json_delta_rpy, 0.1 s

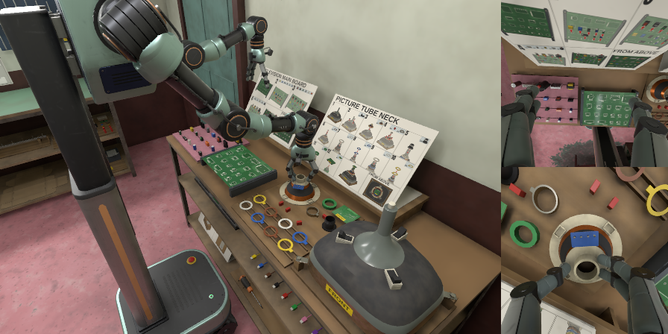R 568 -195 87, 0 0 -100, -64 77 0, 39, tips 0 -29 146, 12 26 147, -12 28 147. L 657 238 338, 0 0 -100, 0 -100 0, 126, tips 0 75 145, 12 -74 147, -12 -74 147. Base. Camera -57 -885 760, 41 72 -56, 85 -53 -4

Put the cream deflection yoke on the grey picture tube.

{"right": {"grip": 0.23, "thumb": {"thumb_x": 0.0, "thumb_y": 1.5, "thumb_z": 0.0}, "index": {"index_x": 0.0, "index_y": -1.5, "index_z": 0.0}}}
